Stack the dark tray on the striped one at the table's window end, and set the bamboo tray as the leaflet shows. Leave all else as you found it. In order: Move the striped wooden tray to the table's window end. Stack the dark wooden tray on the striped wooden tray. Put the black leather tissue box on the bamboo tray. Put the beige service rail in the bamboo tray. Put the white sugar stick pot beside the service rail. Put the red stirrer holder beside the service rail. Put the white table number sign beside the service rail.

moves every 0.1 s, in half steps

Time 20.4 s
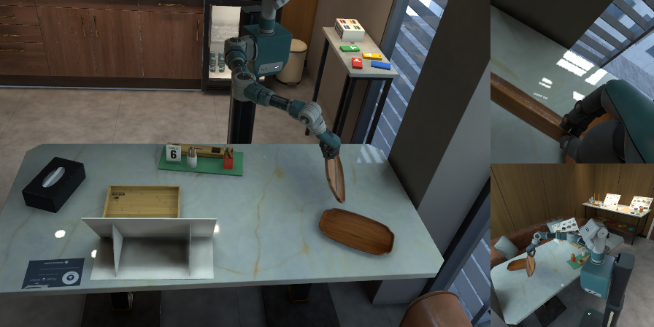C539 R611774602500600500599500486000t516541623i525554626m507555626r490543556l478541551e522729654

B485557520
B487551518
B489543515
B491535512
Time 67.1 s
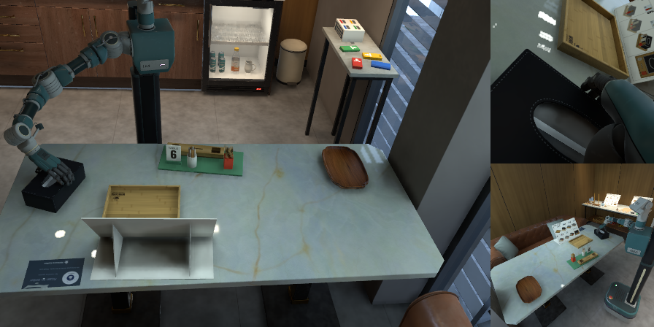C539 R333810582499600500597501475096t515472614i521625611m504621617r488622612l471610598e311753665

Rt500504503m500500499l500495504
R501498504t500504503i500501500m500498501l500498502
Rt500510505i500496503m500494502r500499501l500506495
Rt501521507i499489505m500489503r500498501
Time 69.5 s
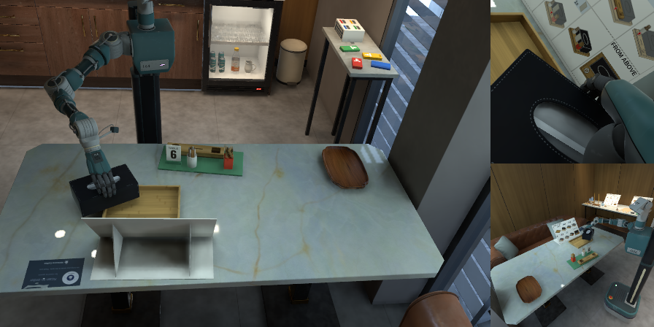C539 R393798565500600501551501414096t515478617i521621613m504621617r487622612l472611597e328751652

R623494465497548499500
R622496468498548501500t500525507
R619496467498546501500
R604496472498538501500
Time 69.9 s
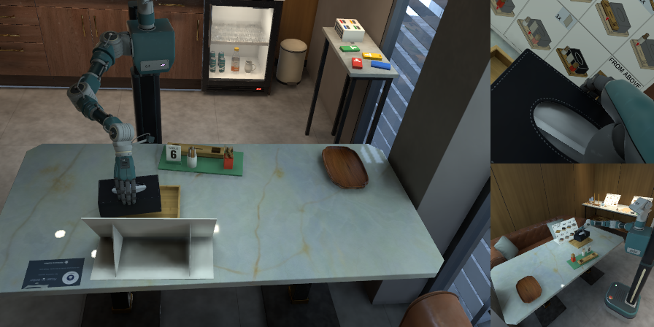C539 R416798558501600501523501403096t516478617i521621613m504621617r487622612l472611597e354751644

R574496482498528501500
R541496490498518501500
R515496497498508501500t498524508r501496502
hold
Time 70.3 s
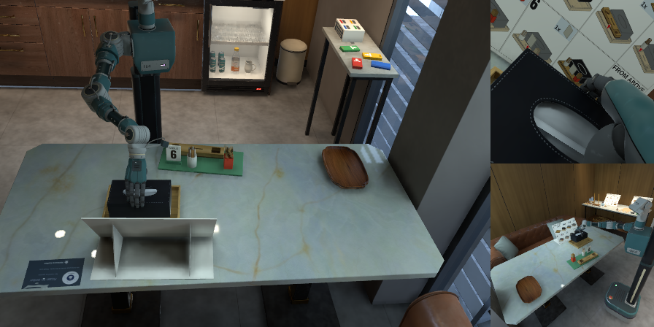C539 R426798555500600500508500400096t516478617i521621613m504621617r488621612l472611597e368749642

hold
hold
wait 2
R501498504t498524507r500495502
hold
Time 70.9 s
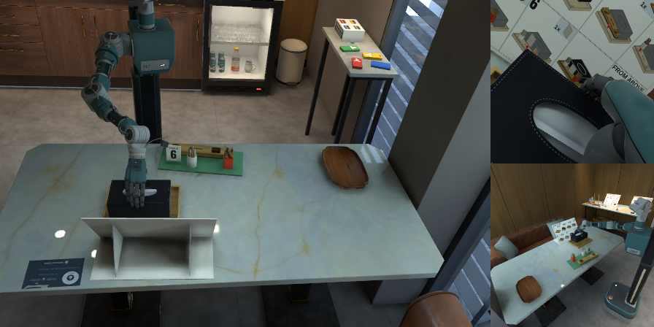C539 R426798555500600500508500400096t515477617i521621613m504621618r488621612l472612597e368749642

hold
hold
R504510502
R506524501499502503500
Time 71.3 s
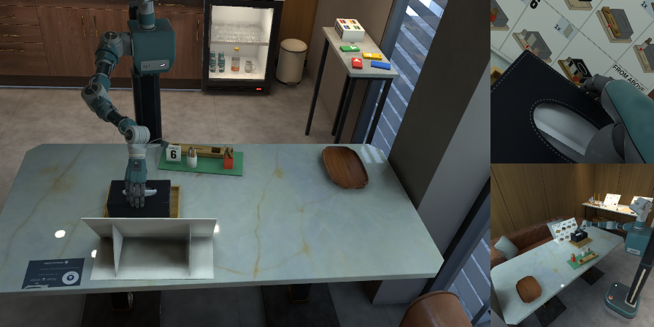C539 R426798555500600500508500400096t515477616i521621614m504620618r488621612l472612597e368750642

R504534502e518506502
R502532503501500502500t500524508i500489505
R501528504
R502524503
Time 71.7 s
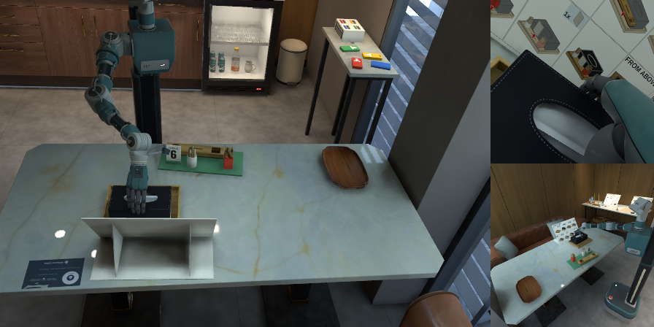C539 R427807555499600501508501400096t515477616i521621614m504620618r488621612l472612597e371752643

R499512503
R499500503
hold
hold
R501502504t499512504i500495502m500492502r500498501l500501499
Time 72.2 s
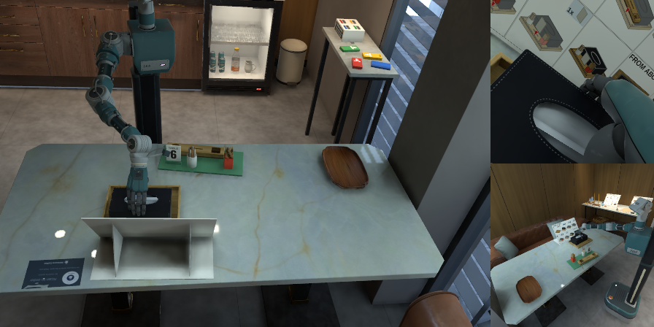C539 R427809555499600500508500400096t516477616i521621614m504620618r488621612l472612597e371753643

Rt499500500i500500501m500500501r500501500l500500501
Rt500499499i500501499m500501499r500501499l500501499
R499500503t500498499i500501499m500501499r500502498l500502498
Rt500498499i500502498m500502498r500502498l500503497
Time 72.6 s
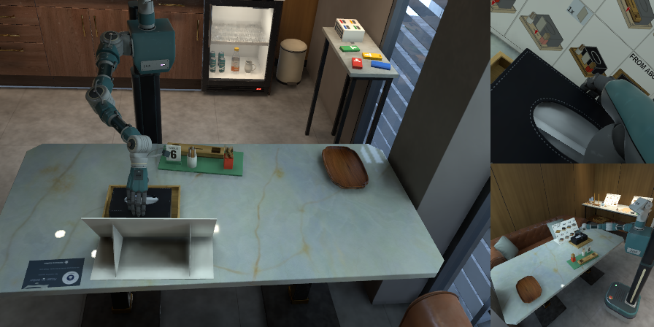C539 R427809555499600500508500400096t516474615i521623612m504622617r488623611l472613596e372753643

Ri500503498m500502498r500503498l500503497
Rt499492493i500505496m500507493r500506495l500506494
Rt499492492i500505496m500506494r500504497l499507493
Rt499494494i500503498m500504496r500503498l498507493
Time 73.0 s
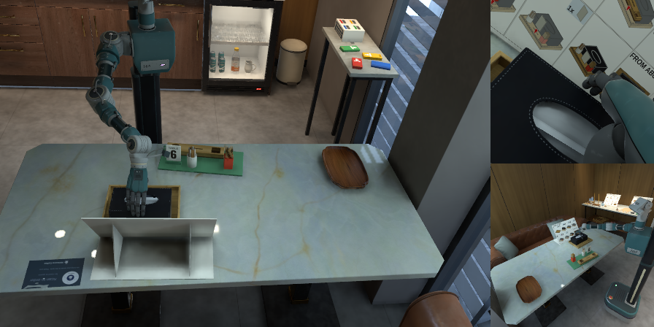C539 R427809554499600501508501400096t515466608i521628608m504629610r487628607l471620589e372753643

Ri499500500l499504496
Ri500499501
Rt500500501l500501499
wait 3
R502482503
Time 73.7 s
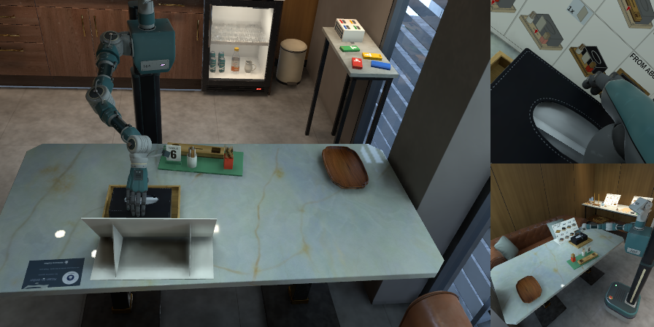C539 R427809555499600501508501400096t515465608i521628609m504629610r487629607l470623585e372753643

R502466503
R501460504
R498468504
R499480503
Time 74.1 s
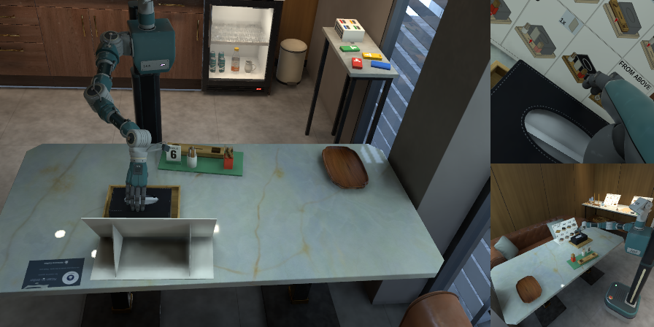C539 R427802555499600500508501400096t515465608i521628609m504629610r487629607l470623585e370750642

hold
hold
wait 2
Rt500502502i500497503m500498501r500499501
Rt502508507i501491508m501493505r500476508l500493508
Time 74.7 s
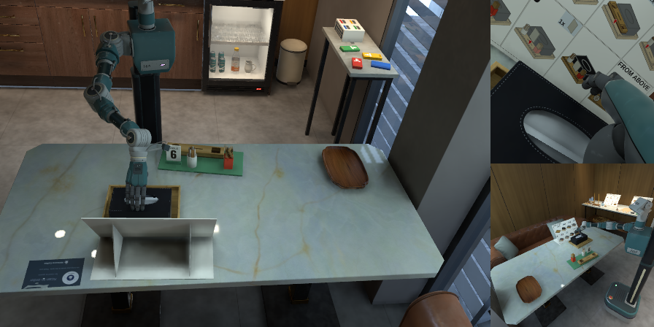C539 R427802555499600501508501400096t515466609i521626611m504628611r487628607l470623586e370750642

Rt502515511i502486511m502487510r500436502l503460520
Rt499519512i502479513m502487511r501421474l507426505
Rt501515508i501487507m501484510r502439452l508426470
Rt501509504i501492504r502473459l506456457
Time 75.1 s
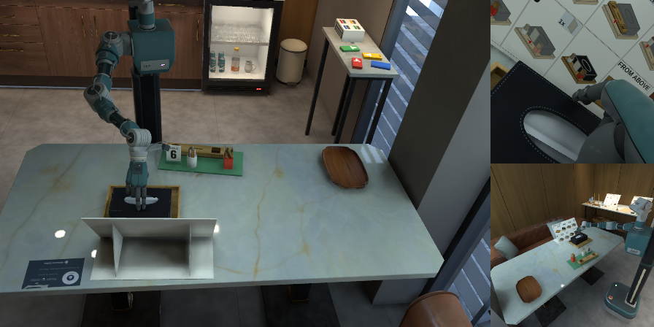C539 R427802555499600501508501400096t516486622i523607624m506611623r489542577l478542581e370750642

Rt500503501i500497501r501494481
Rl501499491
Rr501500498l501500498
Rl501500498
hold
